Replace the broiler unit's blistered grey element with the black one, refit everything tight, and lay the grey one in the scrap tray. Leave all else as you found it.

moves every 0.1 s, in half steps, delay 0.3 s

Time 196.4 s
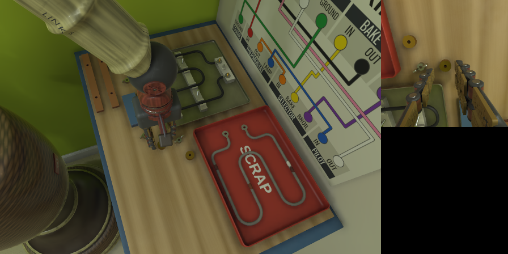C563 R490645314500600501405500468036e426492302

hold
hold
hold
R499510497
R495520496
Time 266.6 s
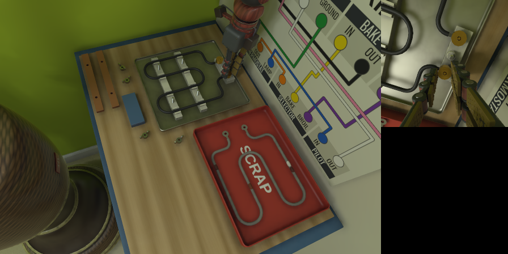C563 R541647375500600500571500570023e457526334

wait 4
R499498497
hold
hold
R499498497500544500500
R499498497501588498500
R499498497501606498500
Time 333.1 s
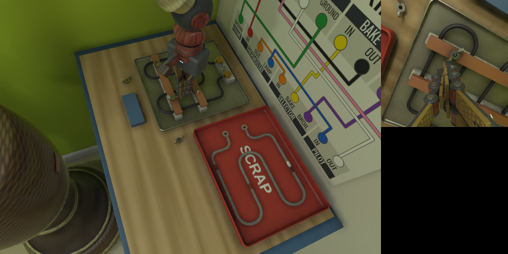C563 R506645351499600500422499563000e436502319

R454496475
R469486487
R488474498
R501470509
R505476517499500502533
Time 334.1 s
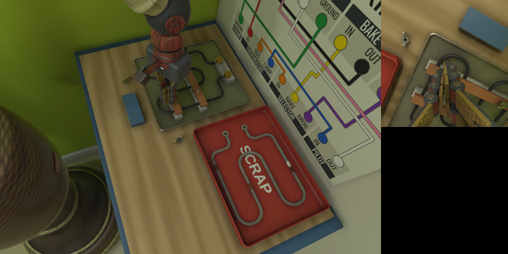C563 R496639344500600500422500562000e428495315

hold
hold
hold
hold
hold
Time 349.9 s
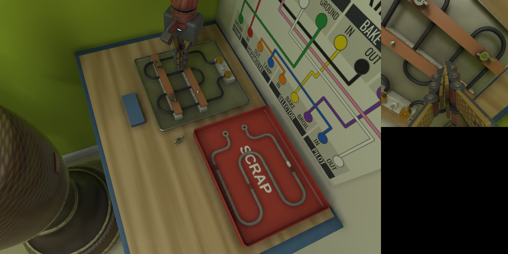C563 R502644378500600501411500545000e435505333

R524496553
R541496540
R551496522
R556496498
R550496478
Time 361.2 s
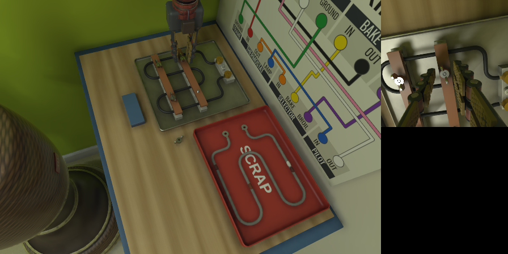C563 R504644387500600500597500525032e437509338

R497482406499432502500
R500492386500422500500
R499498377498418499500
R497498376498418499500
R497496378497418501500
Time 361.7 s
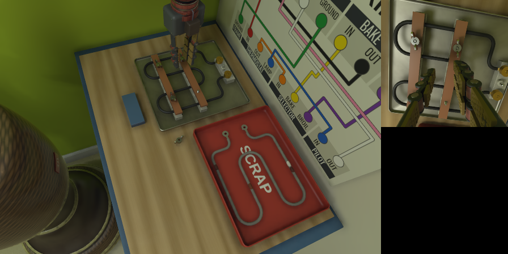C563 R503636372500600501579499561032e433502330

R497498378497418501500
R497502376498418499500
R498508379498418499500
R499524396496422499500
R497542418496430499500
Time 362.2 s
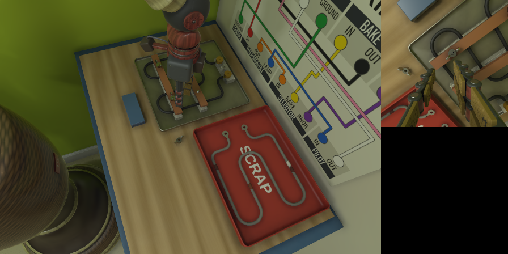C563 R503636339500600501515499599032e431495314

R498544453498448499500
R500536483497468501500
R501518498498484499500
R497506501498494499500
hold
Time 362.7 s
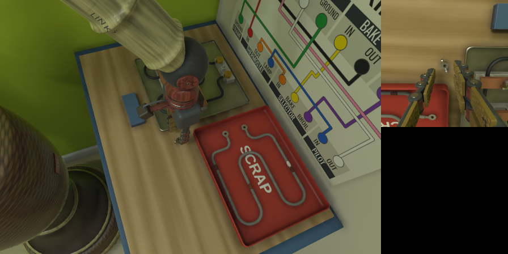C563 R503645318500600501456499590032e433497303

hold
hold
hold
hold
hold
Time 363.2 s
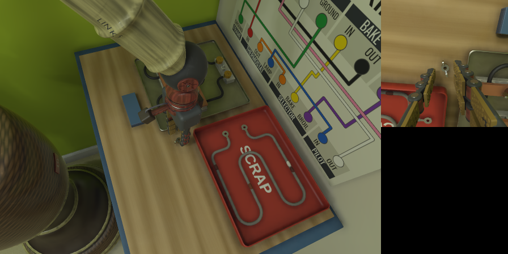C563 R502647318500600500451500587032e435498304

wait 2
R498510499500504500500
R496524501500506500500
R496530501500504500500
R496528499501502498477
R496520499
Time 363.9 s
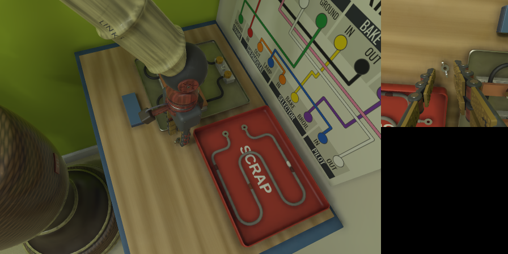C563 R502649318499600500453500588032e436499304

R496508499
R499500497
hold
R499500497500500500500
hold
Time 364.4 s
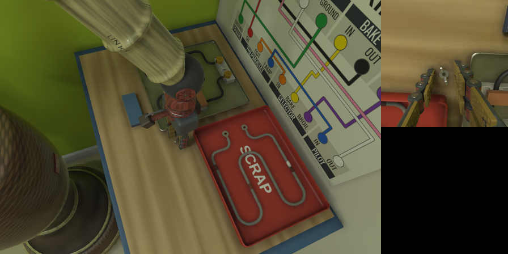C563 R502655319500600500454500589030e438502305

hold
hold
R499474497500500500495
R500450500500496500500
R502436511500470500500
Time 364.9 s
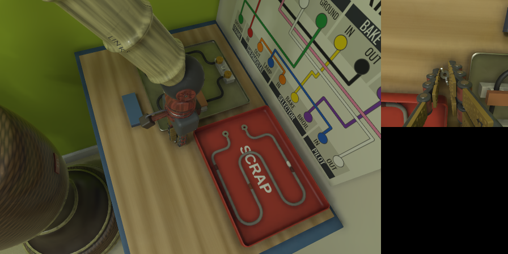C563 R502655319500600500455500589013e439502305

R504440525500442500500
R515450548500422500500
R521464567499412502500
R521480578499408502500
R523488580500406500500
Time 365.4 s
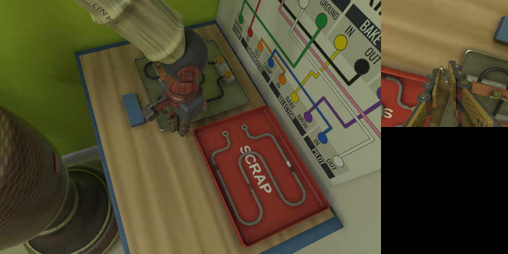C563 R503642323500600501431500572013e433497305

R521492579501406498500
R521492578503408499500
R520496575502414501500
R520500571503422499500
R514502551503442499500
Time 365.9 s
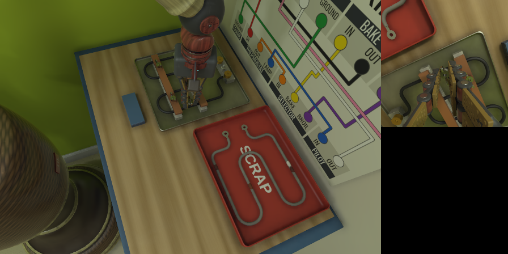C563 R510639344499600499400499493013e436499315

R507504528501464498500
R501504509501484498500
hold
R499498497502498501500
hold
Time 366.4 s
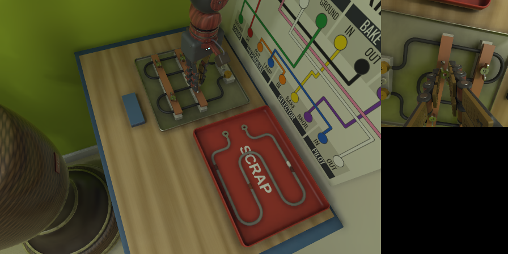C563 R514640359500600499418499442013e439504323

hold
hold
hold
hold
R498496495
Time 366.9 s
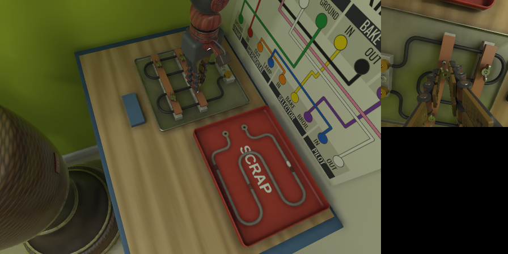C563 R514640359499600500419500441013e440505323

hold
R498496495
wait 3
R506500489
R512504483
R512510485
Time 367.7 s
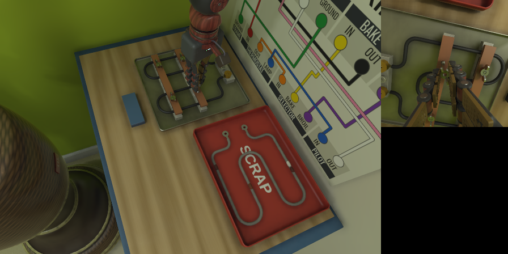C563 R514640358499600500419500441013e440504323

R505514493
R498512499
R496506501
R496504499
R499504497
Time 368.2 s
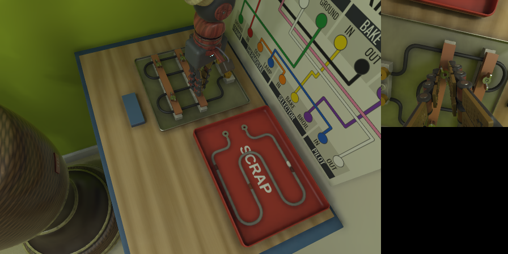C563 R516643356499600500419499441013e442506322

hold
hold
R499498497500550500500
R499498497500598500500
R497498497500614500500
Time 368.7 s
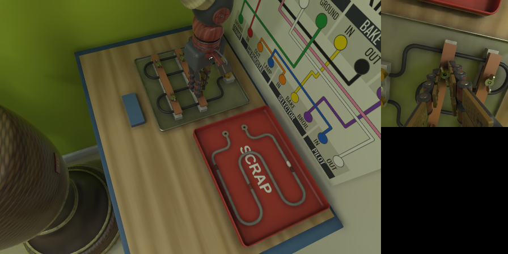C563 R516645356500600500419500441013e442507323

R497498497500616500500
R497498497502618501500
R497498497502608501500
R497498497500568500500
R497498497500526500510
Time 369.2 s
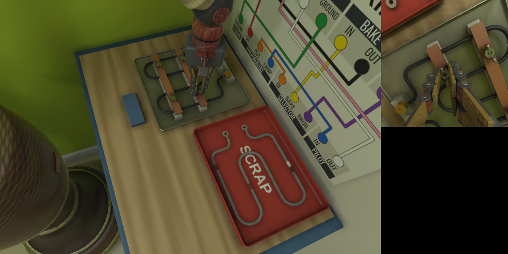C563 R516645356500600500401500516013e442507323

R497498497502504501508
hold
hold
hold
hold
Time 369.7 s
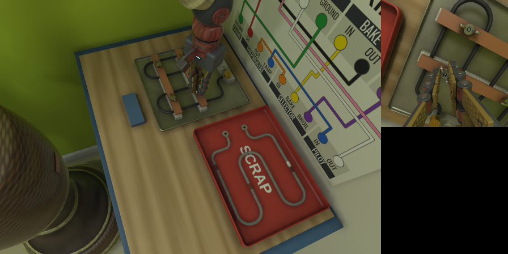C563 R516645356500600500423500564013e442507323

R501492498
R501470498
R494450500500500500479
R469462504
R447490507
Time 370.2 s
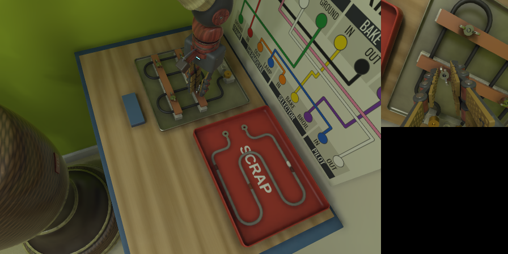C563 R516645356500600500422499563021e442507322

R460502505
R487502502
R501516498
R504528501
R515520518
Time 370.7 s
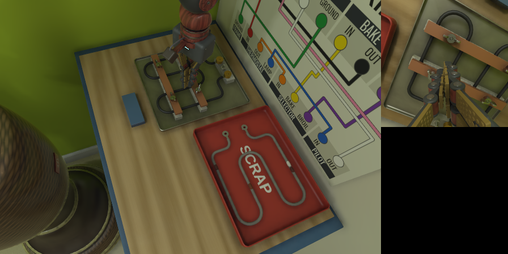C563 R508639357500600500422500563000e436501322

R530502534
R545496529
R555496513
R553498487
R546496467
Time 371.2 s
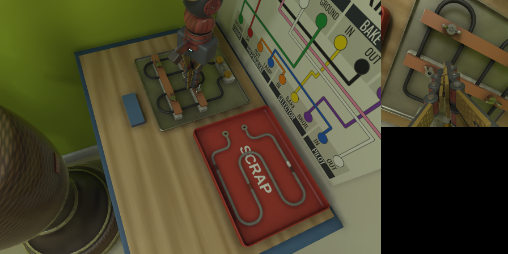C563 R512644362499600500423499563000e440506325

R521496452
R494494445
R471496443
R457496447
R453496460
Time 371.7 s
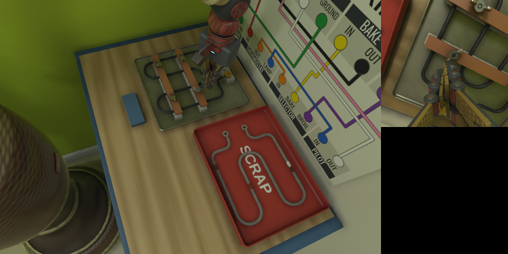C563 R524644358499600500423499563000e447511324

R450498474
R451500502
R457498531
R472498549
R492498559
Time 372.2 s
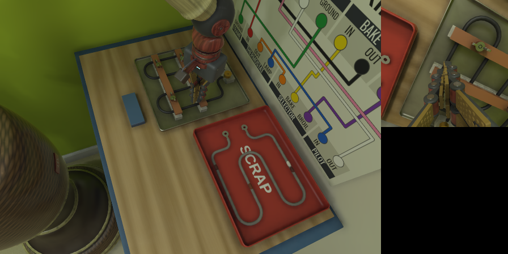C563 R514643347500600501423499563000e440504318

R518496557
R535498546
R549496530
R555496511
R554496485
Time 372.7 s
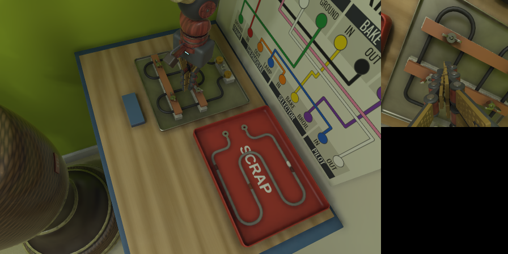C563 R511644361500600500423500563000e440506325

R546496467
R519496452
R492496444
R469496443
R457496447
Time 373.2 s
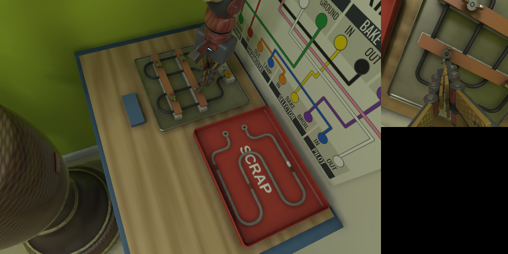C563 R524644361499600500423499563000e447511325

R453496460
R449498476
R452500504
R458500528
R472498524
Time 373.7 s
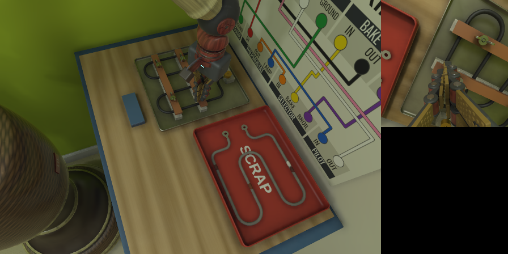C563 R517644348500600501423499563000e442505318

R488496511
hold
R501496496
hold
hold
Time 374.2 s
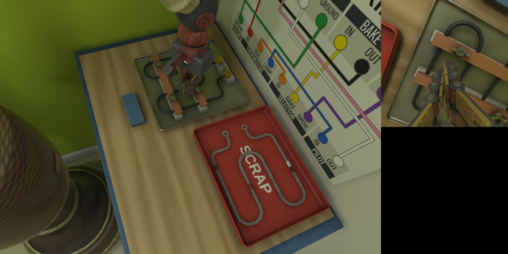C563 R508644351500600500422500563000e438503320

hold
R500496500
hold
hold
R500496523
R504496550
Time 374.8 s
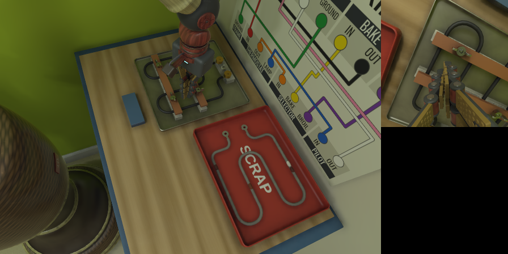C563 R509644351499600500422499563000e438503320

R518496557
R532498547
R547498529
R556498509
R555496483
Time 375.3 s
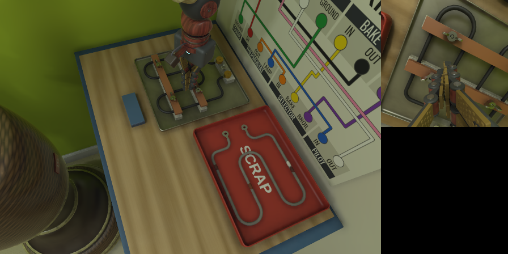C563 R511644361499600500423500563000e441507326

R544496467
R517496451
R490496444
R469496444
R457496449
